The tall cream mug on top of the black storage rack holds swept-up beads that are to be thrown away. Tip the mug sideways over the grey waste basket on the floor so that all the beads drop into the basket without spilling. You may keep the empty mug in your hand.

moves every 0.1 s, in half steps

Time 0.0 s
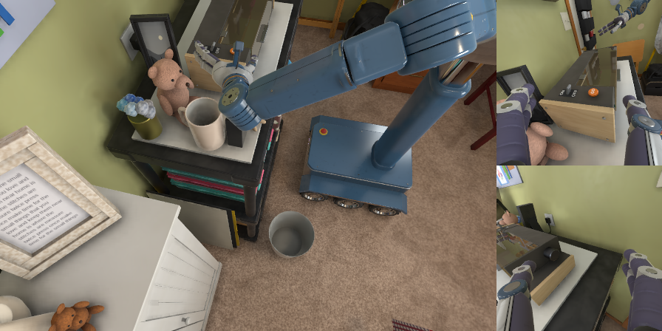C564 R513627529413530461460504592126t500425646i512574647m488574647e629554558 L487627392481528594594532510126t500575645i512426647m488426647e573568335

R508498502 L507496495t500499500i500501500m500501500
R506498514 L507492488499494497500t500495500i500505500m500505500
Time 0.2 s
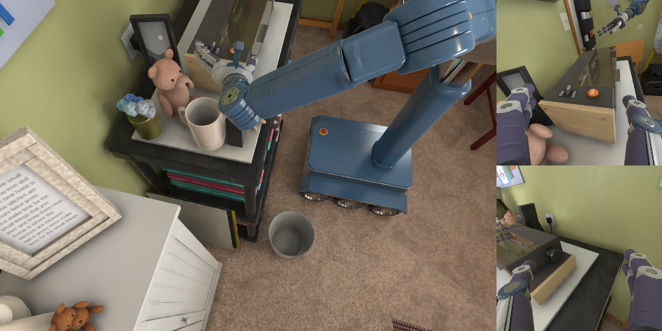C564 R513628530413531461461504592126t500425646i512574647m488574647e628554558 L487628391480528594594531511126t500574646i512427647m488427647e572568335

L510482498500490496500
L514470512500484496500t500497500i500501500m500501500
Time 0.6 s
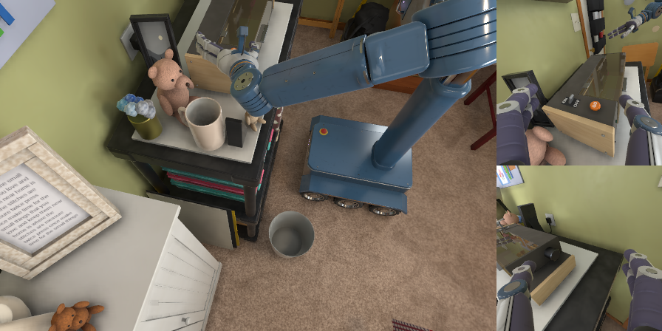C564 R513627530413531461461504592126t500425646i512574647m488574647e628554558 L487621395468527591593528524119t500567647i512432648m488432648e579566330

L502456517501464494500t500493502i500507502m500507502
L496462507500464491500t500488502i500510502m500510502
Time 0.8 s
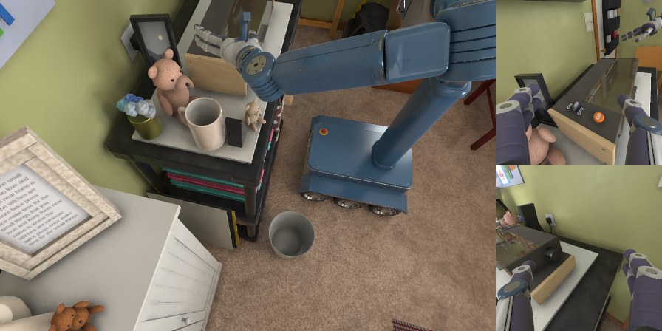C564 R513627530413531461461504592126t500425646i512574647m488574647e629554558 L486617398457528586589526537114t500565647i512435648m488435648e585564327

L490470497498464490500t500502499i500498499m500498499
L486478488498462490500t500499500i500501500m500501500
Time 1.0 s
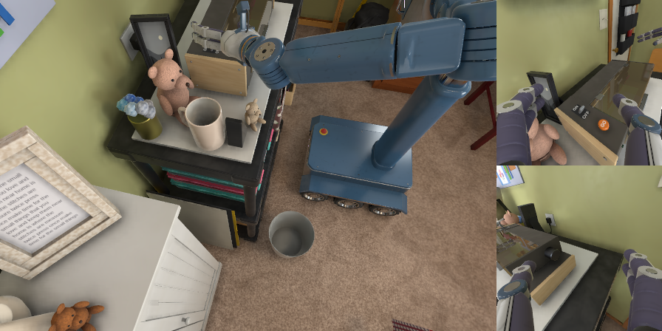C564 R513627530413531461461504592126t500425646i512574647m488574647e629554558 L483614398446530579584523548109t500562648i512437648m488437648e588563326

L485484481499462488500t500509497i500493498m500494498
L487490473498464486500
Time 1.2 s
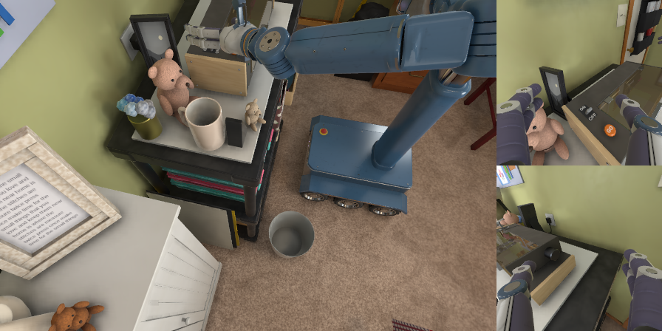C564 R513627530413531461461504592126t500425646i512574647m488574647e629554558 L480613397437532571578519560114t500566647i512434648m488435648e590562326

L489496469497466485500
L491500466497466485500m500498499
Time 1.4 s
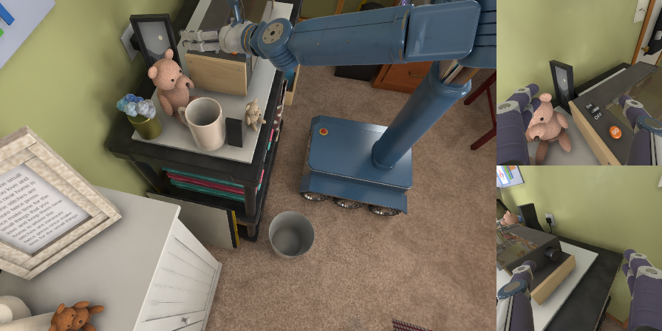C564 R513627530413531461461504592126t500425646i512574647m488574647e629554558 L477613394430536562570516569119t500569646i512432647m488433647e591559327

L493504462495464484500
L495506461496466482500
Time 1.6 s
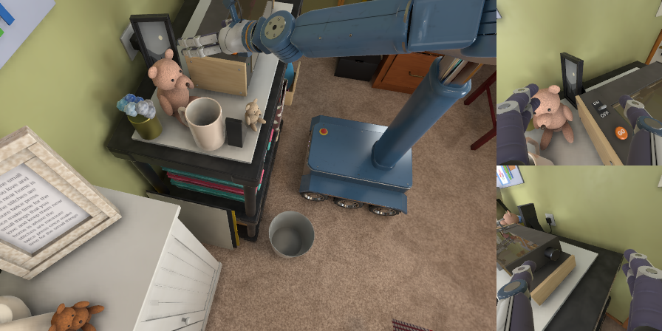C564 R513627530413531461461504592126t500425646i512574647m488574647e629554558 L475615392425542552562513578120t500569645i512432647m488432647e591557328

L495506459496468482500
L497508458497468480500
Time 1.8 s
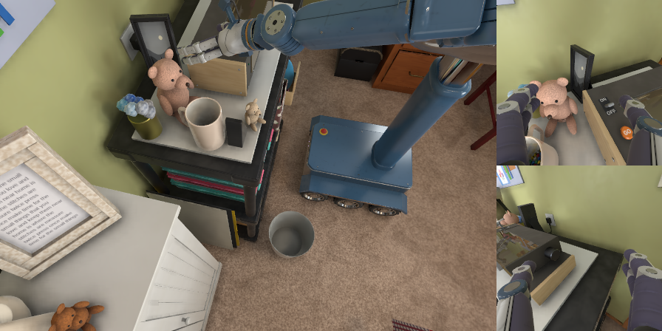C564 R513627530413531461461504592126t500425646i512574647m488574647e629554558 L474616388423548543553511584120t500569645i512432647m488432647e591555330

L499510459497468480500
L502510458499466481500
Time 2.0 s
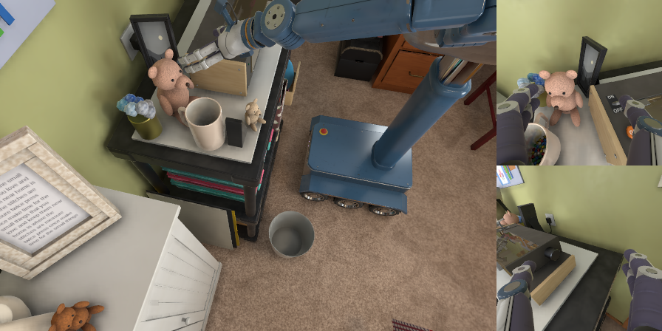C564 R513627530413531461461504592126t500425646i512574647m488574647e629554558 L473618384422554533543508590120t500569645i512432647m488432647e591552333

L506512458499466481500
L512514459497468480500
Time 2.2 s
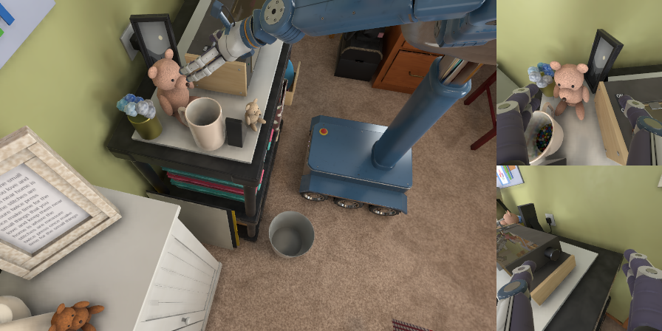C564 R513627530413531461461504592126t500425646i512574647m488574647e629554558 L473619380423559523533505594120t500569645i512432647m488432647e591550335

L517516459497468480500
L523518460500468479500
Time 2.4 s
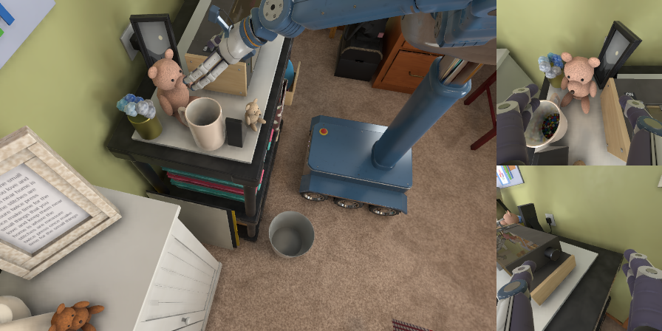C564 R513627530413531461461504592126t500425646i512574647m488574647e629554558 L474621375425565514522504598120t500569645i512432647m488432647e591548337

L529518459500468478500
L530516455500468478500
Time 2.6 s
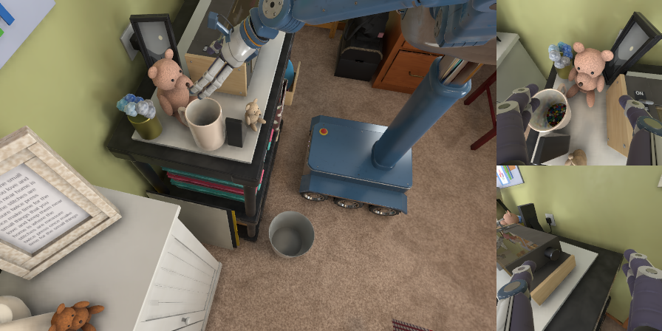C564 R513627530413531461461504592126t500425646i512574647m488574647e629554558 L476622371429571506510502599120t500569645i512432647m488432647e591547338

L535514451501470476500
L535512455502474479500
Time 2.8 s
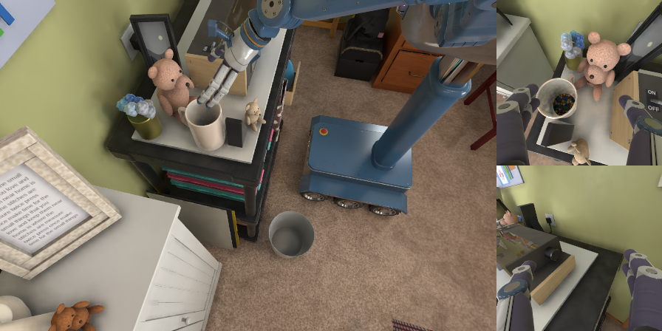C564 R513627530413531461461504592126t500425646i512574647m488574647e629554558 L479624366435576499500501600120t500569645i512432647m488432647e592546339

L534510457501476480500
L530508464501482485500
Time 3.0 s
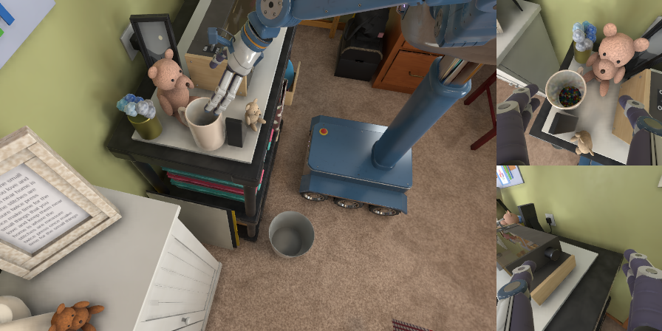C564 R513627530413531461461504592126t500425646i512574647m488574647e629554558 L482625362440580495492501600120t500569645i512432647m488432647e592546338

L522504475501490489500
L516502483501494494500
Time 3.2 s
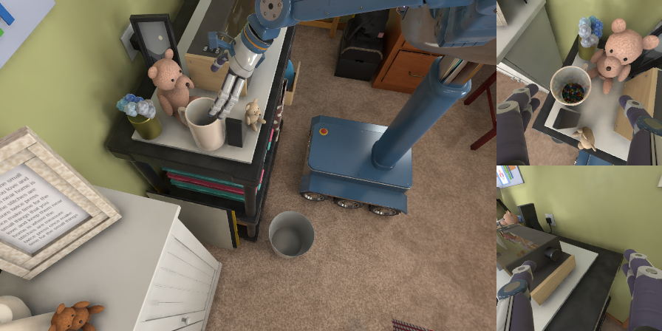C564 R513627530413531461461504592126t500425646i512574647m488574647e629554558 L483625360443582494489500599120t500569645i512432647m488432647e592547337

hold
hold
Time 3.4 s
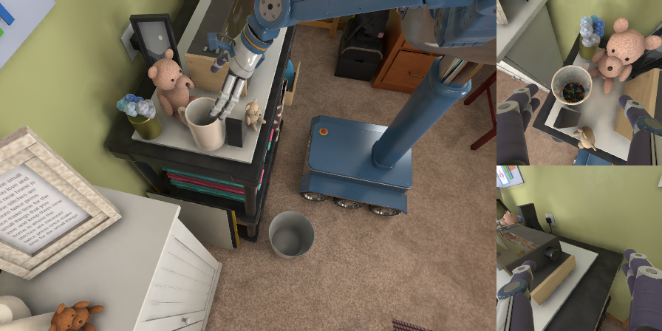C564 R513627530413531461461504592126t500425646i512574647m488574647e629554558 L483625360443582494489500599120t500569645i512432647m488432647e592547337

hold
L512500495
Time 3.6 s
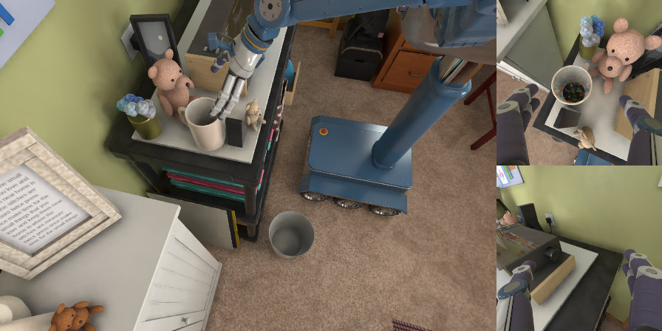C564 R513627530413531461461504592126t500425646i512574647m488574647e629554558 L483625360443582493489500599120t500569645i512432647m488432647e592547337

L511504492t500498500m500501500
L510514485t500499500i500501500
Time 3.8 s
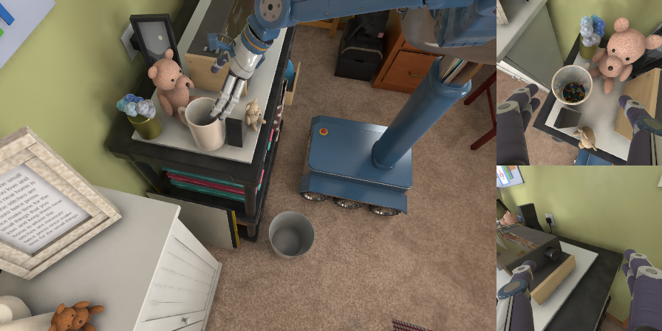C564 R513627530413531461461504592126t500425646i512574647m488574647e629554558 L483626360443582493489500599119t500568645i512432647m488433647e592547337

L508530477t500498500
L500550475t500495502i500503501m500504501
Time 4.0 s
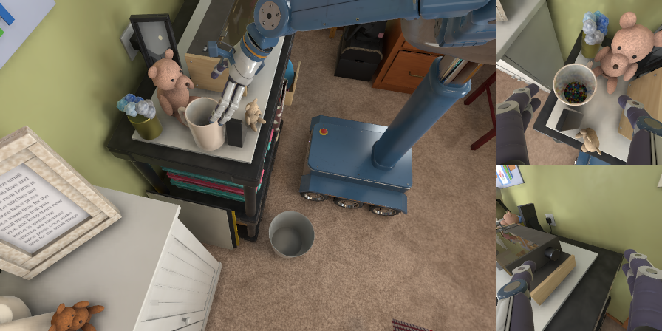C564 R513627530413531461461504592126t500425646i512574647m488574647e629554558 L482630358443582494489500599117t500567645i512433647m488433647e592550335

L490564477t500497500i500504500m500503500
L484568483t500494501i500504501m500505501
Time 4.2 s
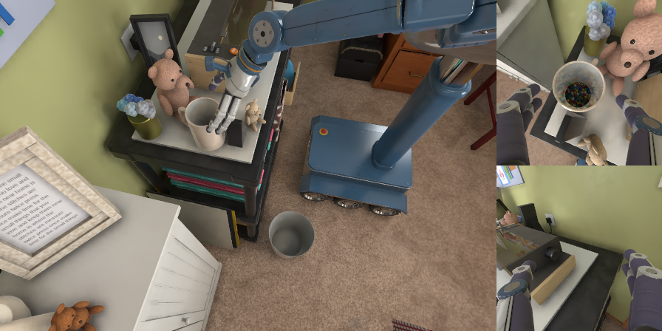C564 R513627530413531461461504592126t500425646i512574647m488574647e629554558 L479637356443582494489500599112t500564646i512436647m488436647e588552335

L483564489t500486502i500510502m500511502
L488556493t500499500i500501500m500502500
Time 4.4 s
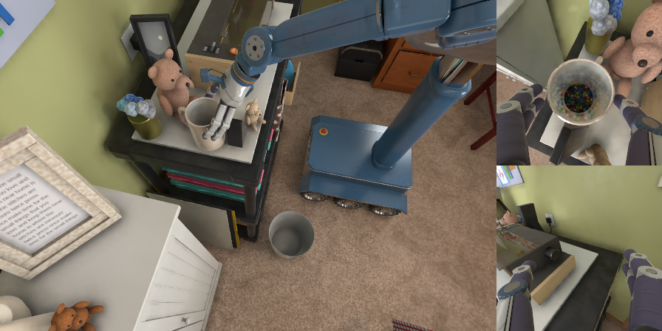C564 R513627530413531461461504592126t500425646i512574647m488574647e629554558 L476644355444582494489500599100t500557647i512440648m488441648e583554337

L494542495t500493501i500507501m500507501
L501528494t500505498i500499498m500498498
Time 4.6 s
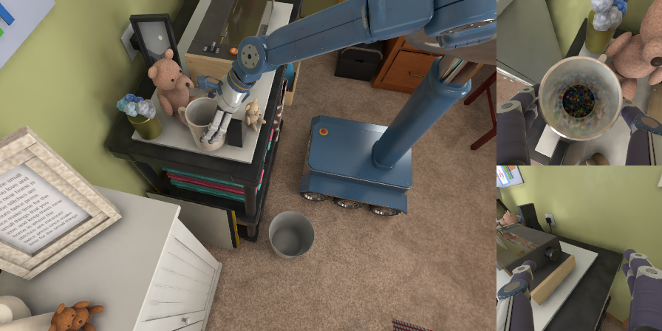C564 R513627530413531461461504592126t500425646i512574647m488574647e629554558 L474648355443582493489500599098t500557647i512441648m488443648e579555339

L507516495i500500498
Lt500495500i500503500m500504500
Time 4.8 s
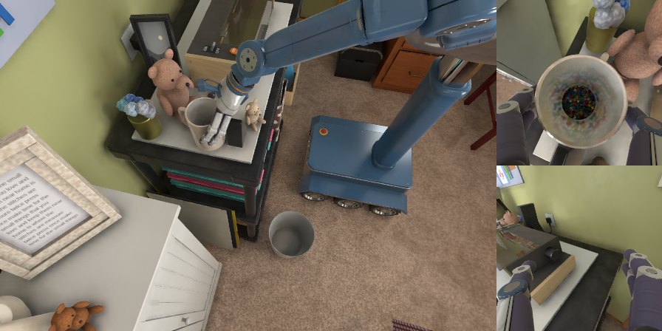C564 R513627530413531461461504592126t500425646i512574647m488574647e629554558 L474649355443582494489500599102t500560646i512441647m488441647e578556340

L513502498t500502499i500499499m500498499
Lt500500499i500500499m500501500
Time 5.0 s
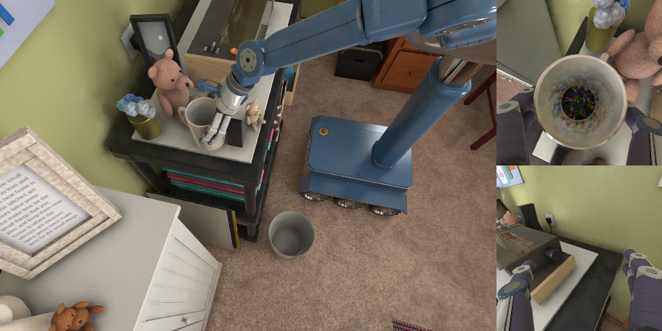C564 R513627530413531461461504592126t500425646i512574647m488574647e629554558 L474649355443582494489500599099t500558646i512442647m488443647e578556340

L514500496t500497499i500502499m500503499
Lt500496500i500504500
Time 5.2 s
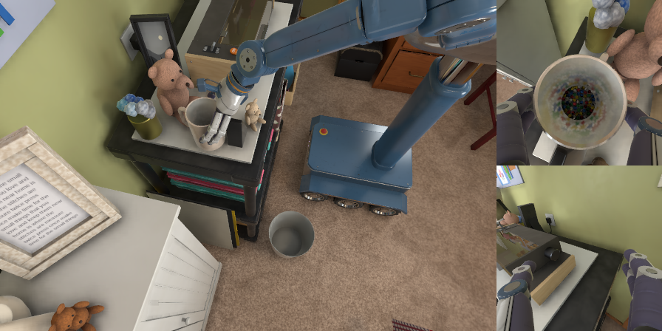C564 R513627530413531461461504592126t500425646i512574647m488574647e629554558 L474649355443582494489500599096t500557645i512443646m488444646e578556340

Lt500496500i500505500m500505500
Lt500497500i500505500m500506500
